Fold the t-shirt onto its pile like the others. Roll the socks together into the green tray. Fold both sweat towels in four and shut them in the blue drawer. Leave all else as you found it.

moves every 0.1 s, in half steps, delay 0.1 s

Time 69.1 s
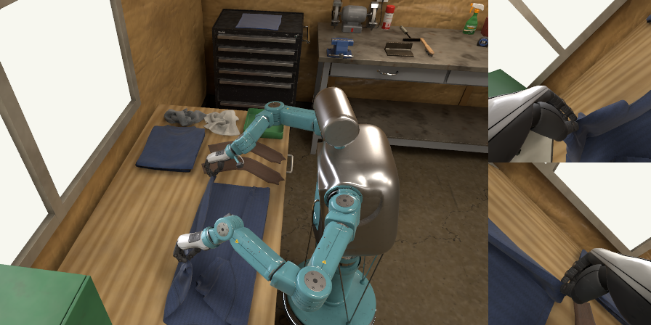C540 R467772555480598503403479514000t517542623i522556625m505553624e536732616 L455753432479598501598521496000t516457623i520443625m503449622e545721384

R520512498500500506500 L544528494500504506500
R518512498500500506500 L540530494500504506500
R518512498500500508500 L538534496500504506500
R518514496502500508500 L534538496502504506500
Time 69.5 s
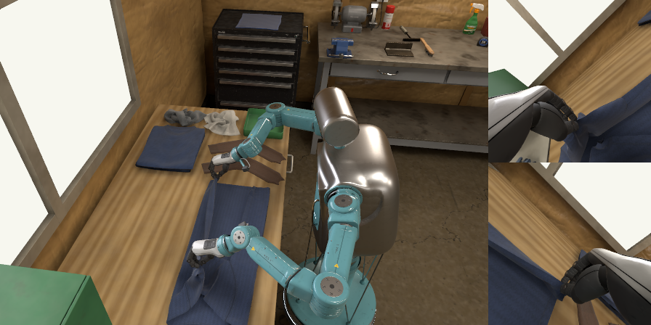C540 R471774555475597503404475514000t517542623i522556625m505553624e538734617 L465759430474597502596526493000t516457623i520443625m503449622e556721379

R516516498502500506500 L530544496502504506500
R514518498502500506500e504506502 L528550496500506506500
R512518500500500506500 L526554496500506506500m501508496
R510516498500500506500 L522552496502506506500
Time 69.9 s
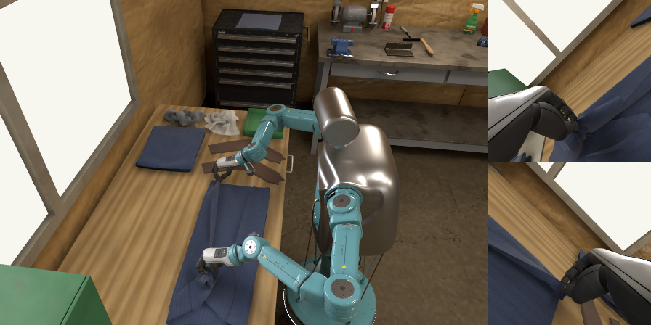C540 R474777554470595505406470513000t517542623i522556625m505553624e539737618 L471768430470595503595530490000t516457623i520443625m503449622e563720377

R510516498500500504500 L516546496502504504500
R506512498 L510534498500504502500t505467481i499525488
R504508500502500502500 L506522500500502502500
L502510500m502507497
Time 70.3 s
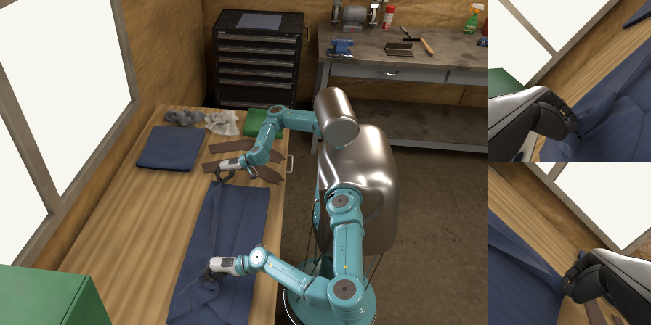C540 R476780554467594504407467513000t517542623i522556625m505553624e540739618 L475777429467594505593533487000t516457623i521443625m503449622e566720377

L500504500
Lt503467481
hold
hold
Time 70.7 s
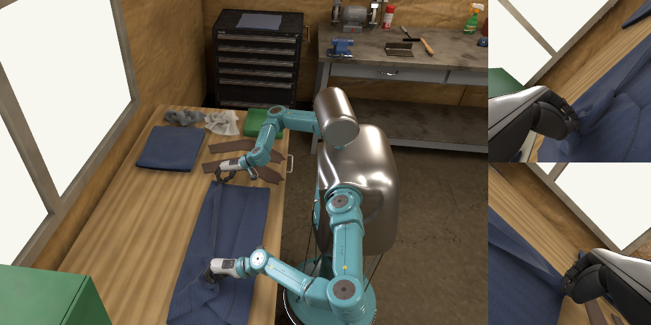C540 R476781554466594505407466513000t517542623i522556625m505553624e540739618 L475779429466594505593534487000t518456623i523443625m505450622e566720377

E506506
E520517
E531526
E528524
hold
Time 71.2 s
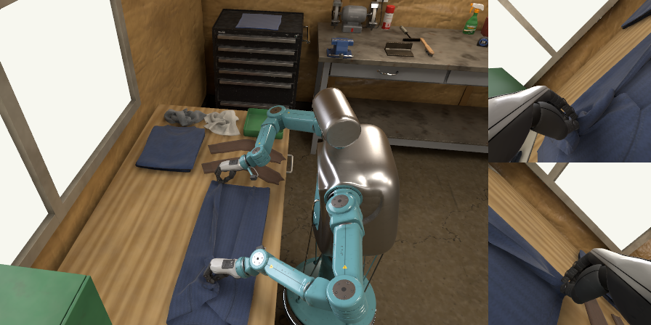C540 R476781554466594505407466513000t517542623i522556625m505553624e540739618 L475779429466594505593534487000t518456623i523443625m505450622e566720377

hold
hold
hold
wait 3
R500500500498500498500i497475488m499489495
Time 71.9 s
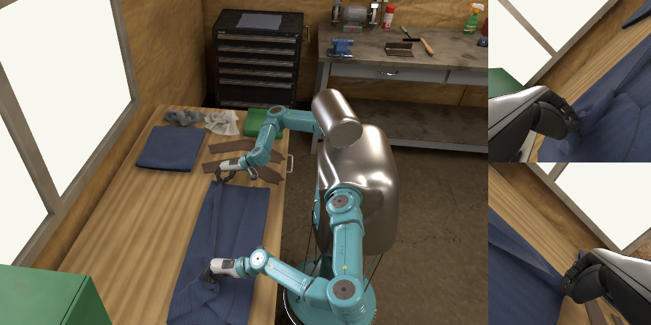C540 R476781554466594505407466513000t517542623i522556625m505553624e540739618 L475779429466594505593534487000t518456623i523443625m505450622e566720377

Rt502525488i498481491m499493496 L500502500498500498500t501475487i497520491m500503498
R500500502499500496500t500507497i499493497m500501500 L502502500499500494500t499493497i498508497m500497501
R500502500499500494500t500493501i501503500m501508502 L502500500499500494500t498508501i498499500m500491503
R500502500499500494500t500493502i502502500m501507502 L500500500499500494500t497509502
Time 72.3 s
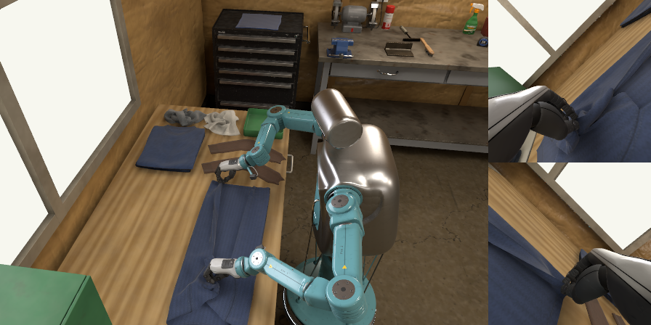C540 R476781554469595504406468513000t515542623i520556625m504552624e540739618 L475779429469595504594531487000t517457623i522443625m504449623e565720377

R500500500499500494500t499488502i501507501m500510502 L500500500499500494500t498514501i499494500m500488502
R502500500499500492500t500494501i500504500m500504500 L500500500499500492500t499506501i500497500m500495501
R502502500499500492500t500493500i500506500m500506500 L502502500499500492500t500507500i500494500m500494500
R502502500499500494500t500499500i500501500m500501500 L502502500499500494500t500502500i500498500m500499500
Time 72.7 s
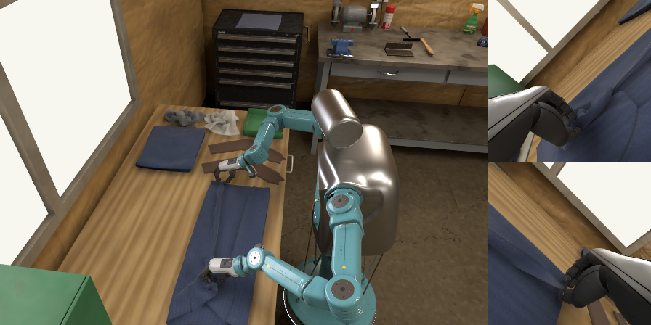C540 R477781554474596503405473513015t515532625i521561625m504562625e540738618 L476779429474596504595526486015t515468624i521439625m504438626e565720377

R500500500499500494500t500495500i500505500m500505500 L500502500499500494500t500505500i500494500m500495500
R500500500499500492500t500498500i500502500m500502500 L500500500499500492500t500502500i500498500m500498500
R500502500499500492500t500494500i500506500m500506500 L500500500499500492500t500506500i500494500m500494500
R502500500499500494500t500498500i500502500m500502500 L502502498499500494500t500502500i500498500m500498500
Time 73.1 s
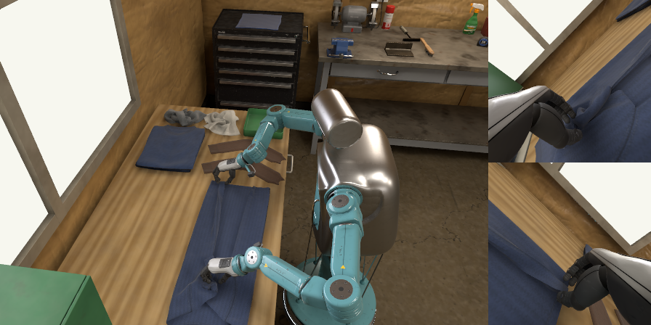C540 R477782554479598503403479514023t515528625i521565625m504566625e540738618 L476779429479598503597521486023t515472624i521434625m504434626e563720377

R502500500499500494500t500494500i500506500m500506500 L502502500499500494500t500506500i500494500m500494500
R500500500499500494500t500498500i500502500m500501500 L500502500499500494500t500502500i500498500m500498500
R500502500499500494500t500494500i500506500m500506500 L500502500499500494500t501506500i500495500m500495500
R500502500499500494500t500498500i500501500m500501500 L500500500501500494500t501502500i500498500m500498500
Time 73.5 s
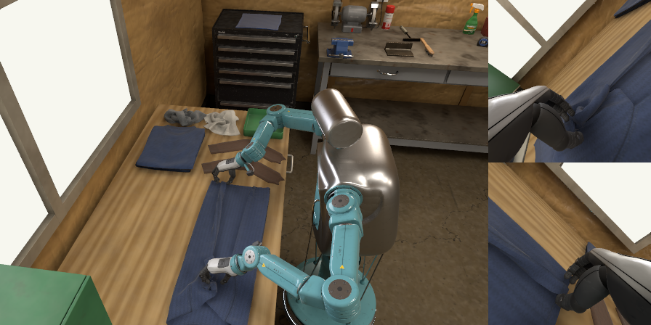C540 R477782554483599502402483514032t515523625i521570625m504570625e539737618 L476780429483599502598517486033t515477624i521429625m504429626e562721377

R500500500t500495500i500504500m500504500 L500500500500500496500t500504500i500496500m500496500
R500500500500500498500
hold
Rm500501500
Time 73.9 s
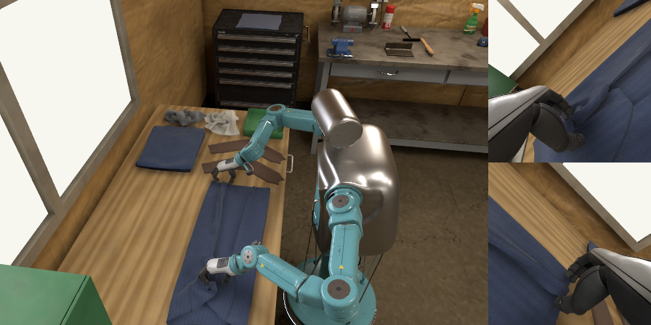C540 R477782554486599502402486514041t515519625i521575625m504574625e539737617 L476780429486599502598514486041t515481624i521425625m504425626e562721378

Lt500501500
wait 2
R504500499498500498500 L504500499499500496500
R508502497499500494500 L508502499499500494500
R514504498500500488500 L516504498498500488500
R523504497498500484500 L523506497498500484500
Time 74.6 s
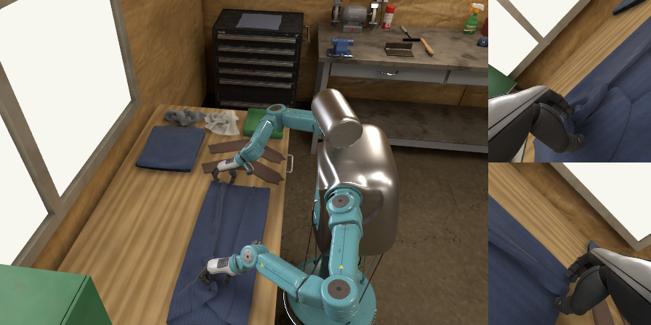C540 R478782554488599501402488514042t515518624i521575625m504575625e539737617 L477780429488599501598512486042t515482624i521425625m504424626e562721378

R529504496498500484500 L529506496498500484500
R533504494498500486500e500492502 L535506494498500486500
R535504494 L539502495
R535502494 L539500495
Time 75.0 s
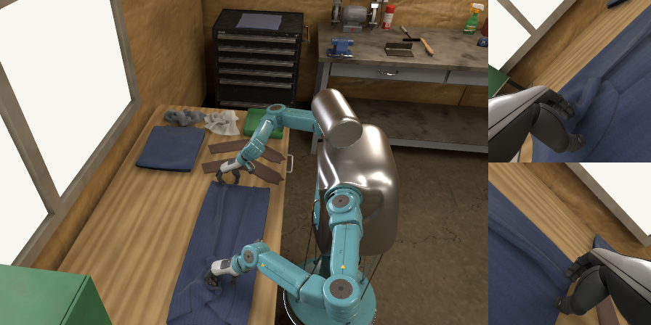C540 R484783553499600500401499514042t515518625i521575625m504575625e539736617 L484781428499600500599501486042t515482624i521425625m504424626e563720377

R535502496 L539500495
R533500496 L539500493
R529500496 L537502495
R525500495 L531500496e529496498
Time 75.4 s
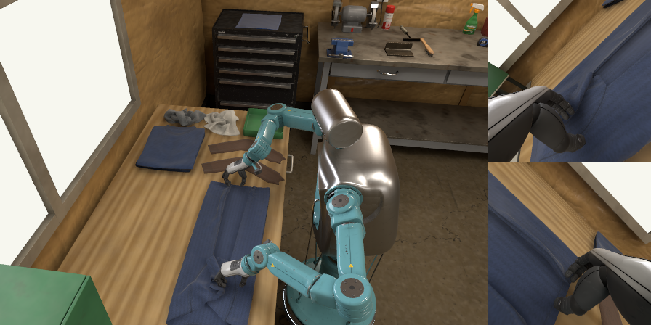C540 R492783552500600499401500514042t515518625i521575625m504575625e540736619 L492781427500600500599500486042t515482624i521425625m504424626e570717376

R517500496 L521500497
R510500499 L512500498
L506500499
hold
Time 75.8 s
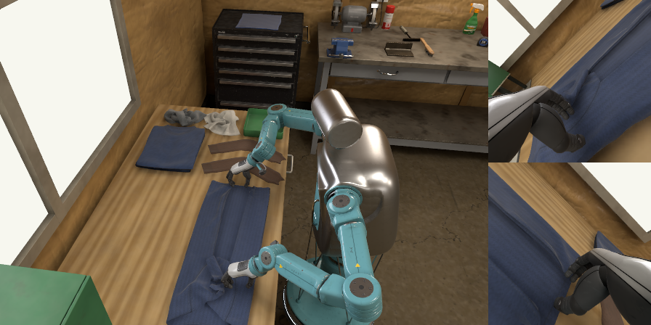C540 R495783551500600500401500514042t515518625i521575625m504575625e540737619 L497781426500600500599500486042t515482624i521425625m504424626e575716376

hold
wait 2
R502494498 L496494501500504500500
R504488499500496498500 L489486505500508500500
R508476497500492498500 L479474507500514500500
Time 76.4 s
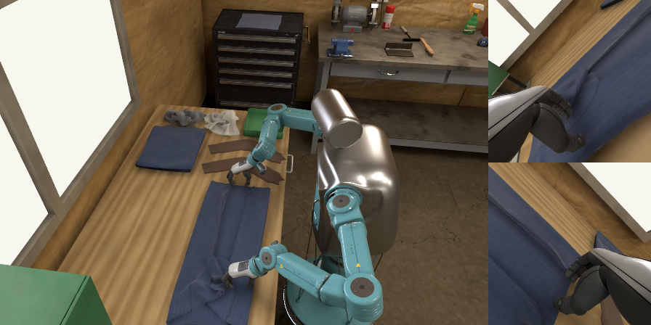C540 R496783551500600500401500514042t515518625i521575625m504575625e540737619 L497781426500600500599500485042t515482624i521425625m504424626e575716376

R514468498500490500500 L470466510500522498500
R518468498500486500500e506478513 L464468516500528498500
R518476498502480500500e508478515 L460478517500530500500
R519484496500476500500e514484518 L458488517500530502500
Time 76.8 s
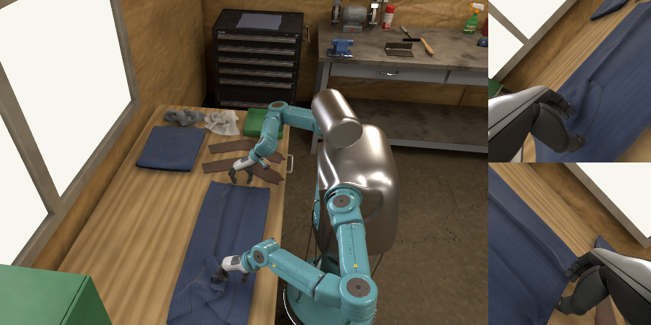C540 R498777551500600500400500507042t515518625i521575625m504575625e541734621 L491775428501600500596499471042t515482624i521425625m504424626e570717376

R519490496500474500500 L456494517502532500500
R521490497500472500500 L455494519502532500500
R521492495500470498500 L456496517500532500500
R519494494500468498500 L458498517500532502500
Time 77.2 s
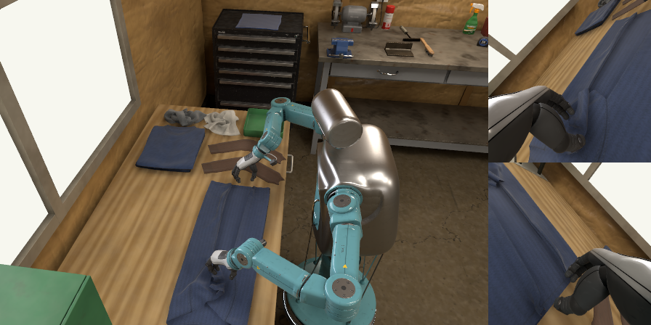C540 R503774550500600500401500488042t515518625i521575625m504575625e544731625 L482773432501600500587499450042t515482624i521425625m504424626e561720378

R519494494500466500500 L460498515500530502500
R519494494498464500500 L460498515500530500500
R519496494498464500500 L462498515500528500500
R519498496500464500500 L464500514500526500500
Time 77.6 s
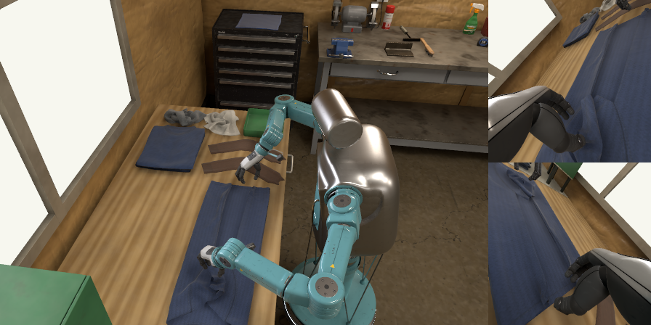C540 R507773549500600500407500464042t515518625i521575625m504575625e548730629 L473772435501600500573500432042t515482624i521425625m504424626e551723381

R519498494500464500500 L466500512500524502500
R517498494498466500500 L468500510500520502500
R517498494498466500500e515486512 L473500509498518500500
R517500494500466500500e511488509 L477502507498516500500
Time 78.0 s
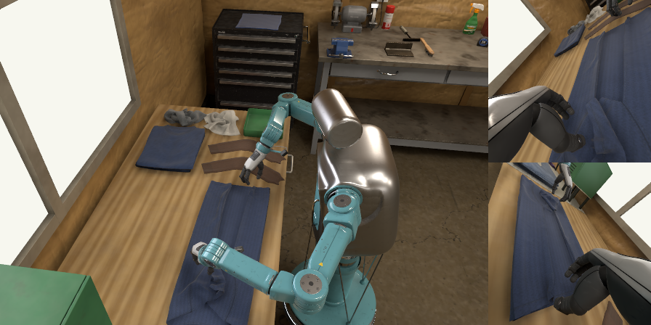C540 R510772548500600500419500441042t515518625i521575625m504575625e553729632 L466772438500600500560500420042t515482624i521425625m504424626e542725385

R517500494500468500500 L477504507500514500500
R517504494500468498500 L479510505500512500500
R517504492500468498500 L479514505500512500500e476502517
R515506492500468500500 L481520506500512500500
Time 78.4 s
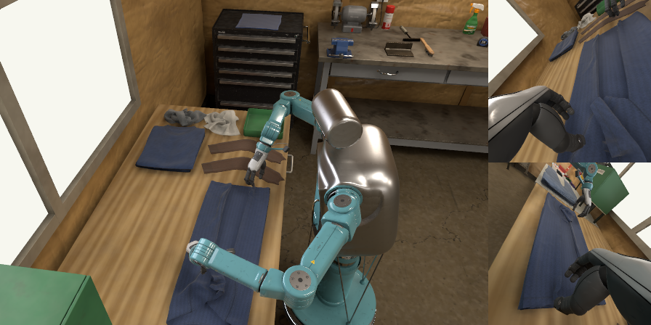C540 R514773546500600500436500424042t515518625i521575625m504575625e554727633 L461773439501600500551500414042t515482624i521425625m504424626e536727389

R517506494500468500500 L483520504500510500500
R517508494500468500500 L490524503500506500500
R517510492500468500500t501501500 L492522503500504500500
R517510492498468500500 L498522504
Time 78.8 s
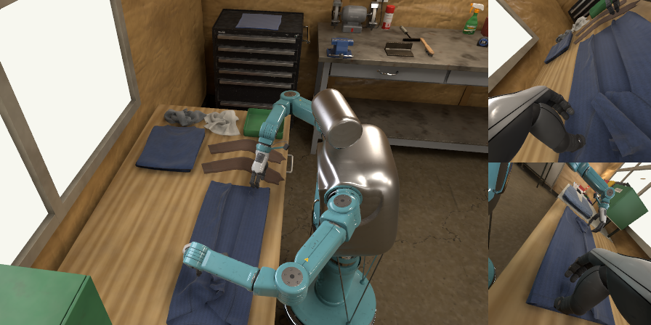C540 R518774545500600501455501411042t515518625i521575625m504575625e555728634 L458778440501600500545500411042t515482624i521425625m504424626e532728393

R515510492498468500500t500502500i500499500 L501522504
R515512494500470500500t500505499i500497499m500498499 L508522503
R515514494500474500500t500501500i500498500m500498500 L510520503
R511510495500482500500t500504500i500498500 L508514501
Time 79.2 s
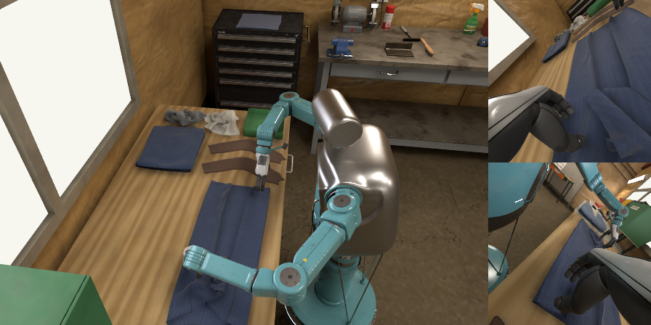C540 R521776543500600500477500403039t515520624i521574625m504575625e554729633 L458782441501600500544500410042t515482624i521425625m504424626e532730393

R506506497500490500500t500499500i500500501 L506508501
Rt500499500
Ri500501500
L500500500
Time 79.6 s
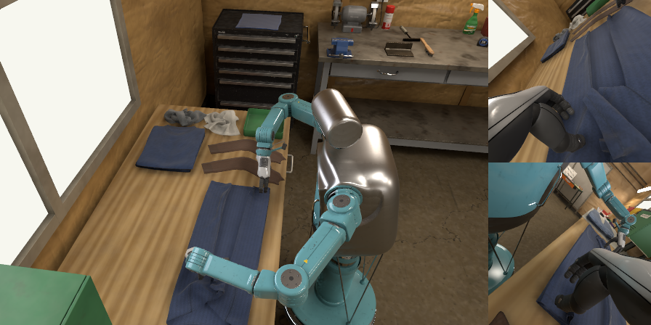C540 R523778543500600500486500401037t515521624i521573626m504573625e553730632 L459784441501600500544500410042t515482624i521425625m504424626e533731393

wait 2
L504500502
L508500503
L515500506
L521498509
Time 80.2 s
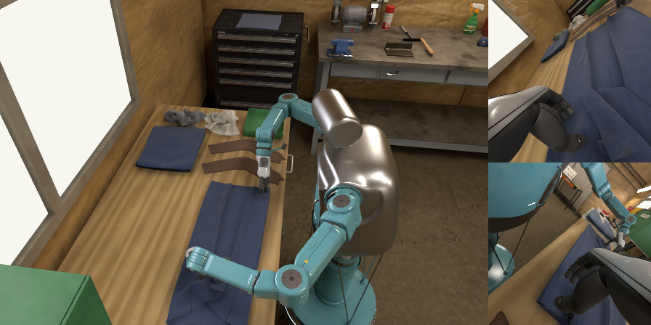C540 R523778543500600500485500401038t515521624i521574625m504573625e553730632 L460784441501600500544500410042t515482624i521425625m504424626e533731392

L527498511
L530498516
L530500516
L532500514
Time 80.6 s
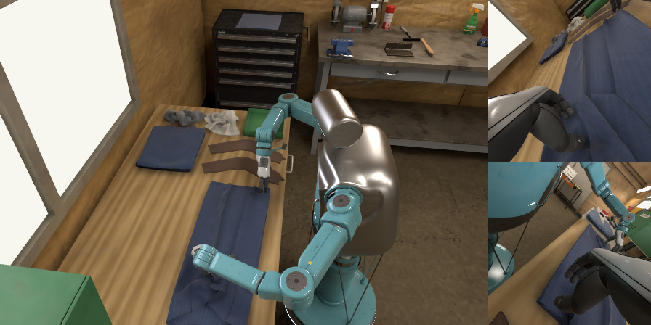C540 R523778543500600500485500401038t515521624i521574625m504573625e553730632 L465784444501600500544500410042t515482624i521425625m504424626e536730390

L532498514
L532498514
L531500514
L531500514
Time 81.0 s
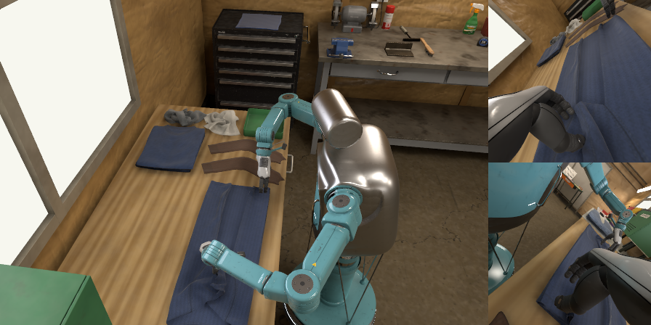C540 R523778543500600500485500401038t515521624i521574625m504573625e553730632 L472784447501600500544500410042t515482624i521425625m504424626e540729387

L531498514
L532498516
L532500516
L532500514
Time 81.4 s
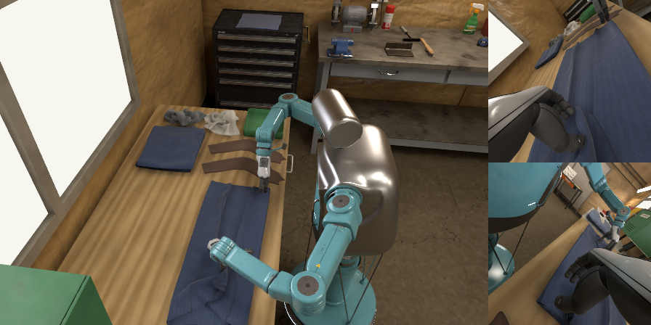C540 R523778543500600500485500401038t515521624i521574625m504573625e553730632 L479783450501600500544500410042t515482624i521425625m504424626e543728385

L532500514
L532500514
L531500514
L531500514
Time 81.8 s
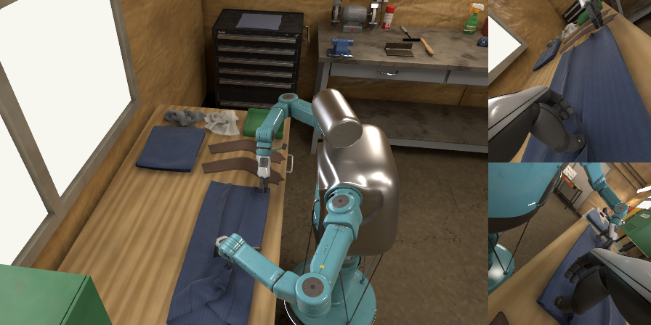C540 R523778543500600500485500401038t515521624i521574625m504573625e553730632 L485784453501600500544500410042t515482624i521425625m504424626e546727383

L529500514
L525500511
L517500508
L511500505
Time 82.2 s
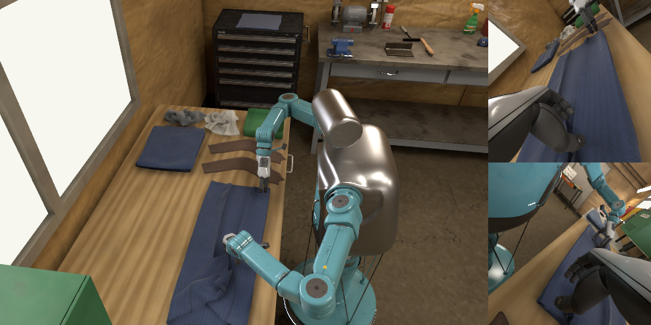C540 R523778543500600500485500401038t515521624i521574625m504573625e553730632 L491783456501600500544500410042t515482624i521425625m504424626e549727382

hold
hold
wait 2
L499490506500502502500
L498480514500506502500
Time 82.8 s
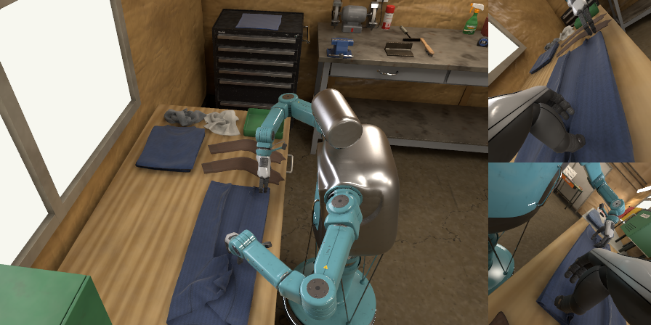C540 R523778543500600500485500401038t515521624i521574625m504573625e553730632 L493783457501600500544500410042t515482624i521425625m504424626e549727382

L495464528500510502500e476494511
L493454543500512500500e461496519
L488462561500514500500e446502530
L485478573500516500500e434510540
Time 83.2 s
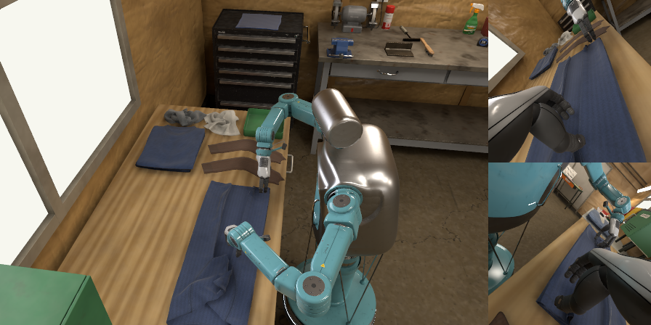C540 R523778543500600500485500401038t515521624i521574625m504573625e553730632 L492777462500600500538500408042t515482624i521425625m504424626e545726384

L480488580500518500500e429512550
L479492586500518500500e426512559
L478492592500516500500
L476492598500516500500
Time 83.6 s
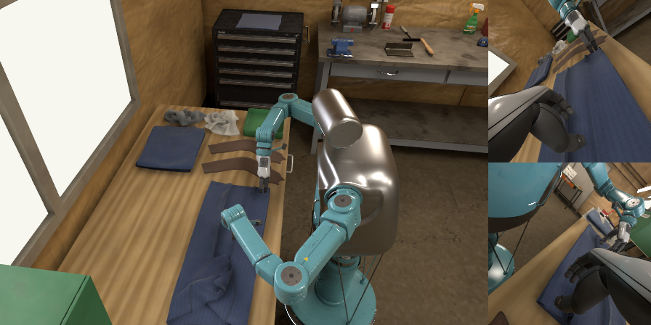C540 R523778543500600500485500401038t515521624i521574625m504573625e553730632 L488773478500600500527500404042t515482624i521425625m504424626e530728394

L473494599502516500500
L473494601502516502500
L473496601500516502500
L471496601500516502500e452496597
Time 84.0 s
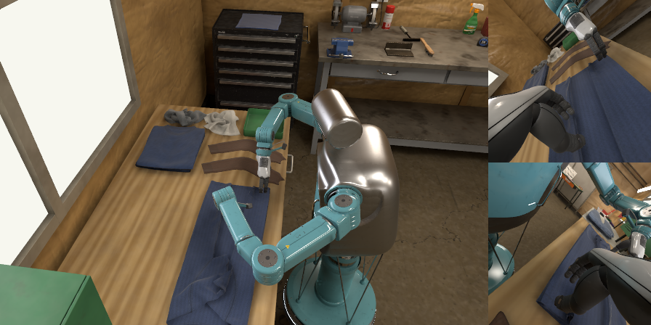C540 R523778543500600500485500401038t515521624i521574625m504573625e553730632 L483772499500600500515500401042t515482624i521425625m504424626e516730412

L471498599502514500500e460494598
L472498597502514500500
L472502595500516500500
L472504595500516502500t500499500m500501500
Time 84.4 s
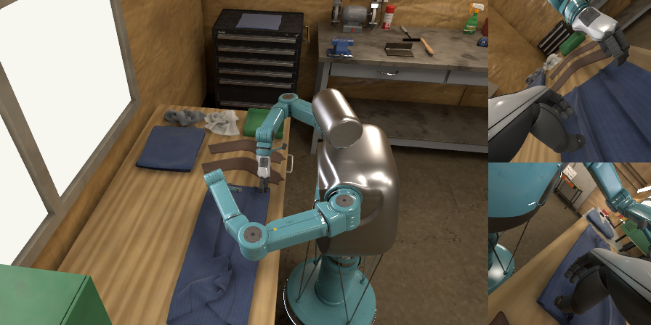C540 R523778543500600500485500401038t515521624i521574625m504573625e553730632 L477771520500600500504500400042t515482624i521425625m504424626e507730433

L472512593502514502500i500501500
L473520587502514502500t500498500i500502500m500502500
L474526579500514502500t500495500i500503500
L477526570500512500500t500499500i500501500e517490607
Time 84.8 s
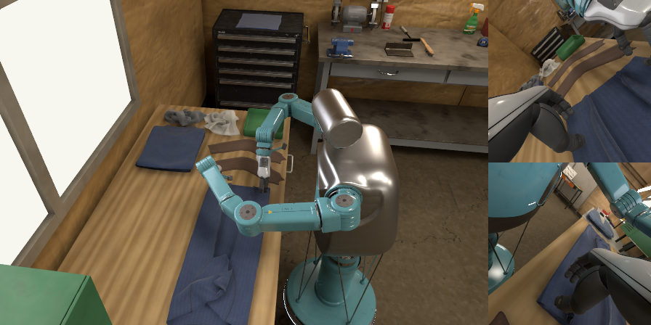C540 R523778543500600500485500401038t515521624i521574625m504573625e553730632 L471774540500600500492500400040t515481624i521425625m504426626e505731457

L484520548500508500500e516486581
R500500500 L488512529e514490550
L493506511
L496502503500500502500
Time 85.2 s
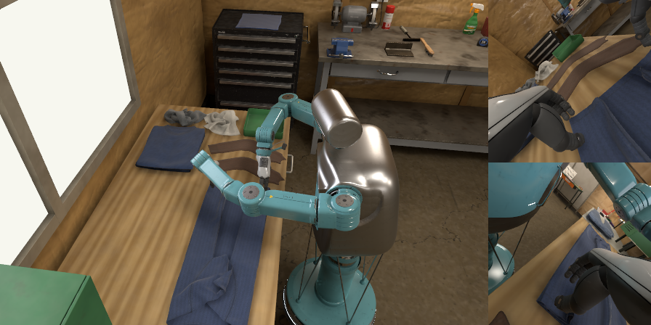C540 R523778543500600500486500401038t515521624i521574625m504573625e553730632 L468778551501600500486500401038t515479624i521427625m504426626e508729475

hold
L500500500
hold
hold
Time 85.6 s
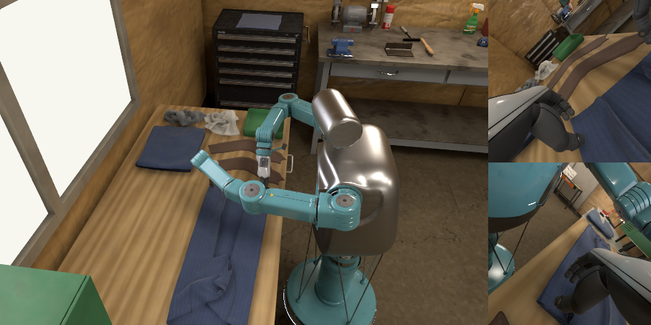C540 R523778543500600500485500401038t515521624i521574625m504573625e553730632 L467778551500600500486500401038t515480624i521427625m504426626e508728476

R500506500 L500506498
R500512498 L500512496
R499522496 L502522496
R499528494 L504528497
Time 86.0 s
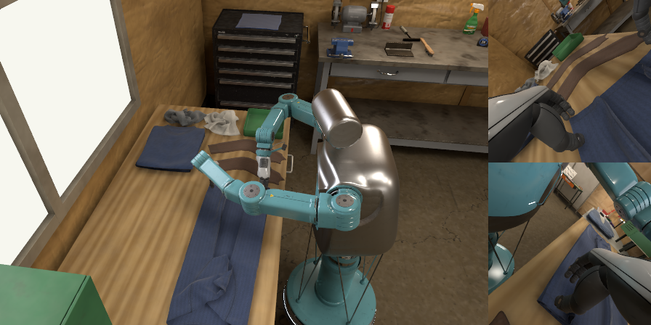C540 R523779542500600500485500401038t515521624i521574625m504573625e553731632 L467779551500600500486500401038t515480624i521427625m504426626e508729475

R500526496 L504524497
R500518496e496500498 L502516496
Re496496498
R500502500 L500502500
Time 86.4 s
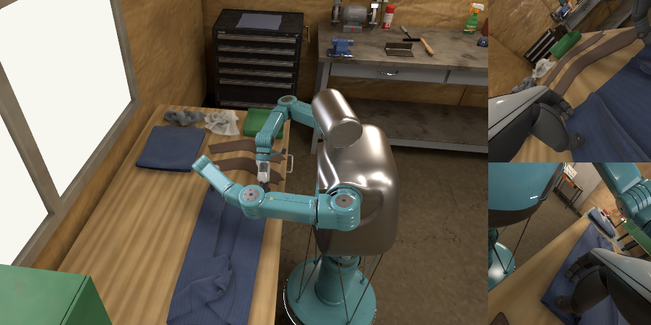C540 R523784541500600500486500401038t515521624i521574625m504573625e553733631 L468784550500600500486499401038t515480624i521427625m504426626e508732474

hold
hold
hold
R500502500 L500502500
R500504500 L500506500
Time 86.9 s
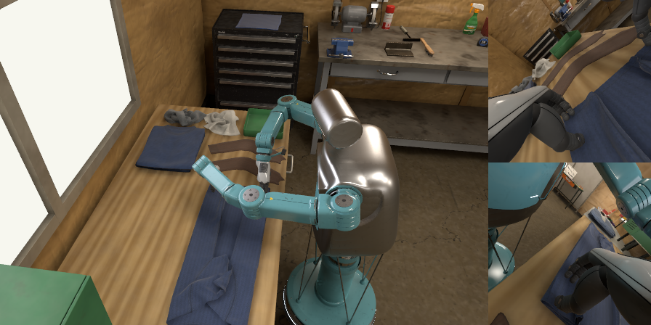C540 R523784541500600500486500401038t515521624i521574625m504573625e553732631 L468784550500600500486500401038t515480624i521427625m504426626e508732474

R500508500 L500508500
R500508500 L500508500
R500508500 L500508500
R500508500 L500508500
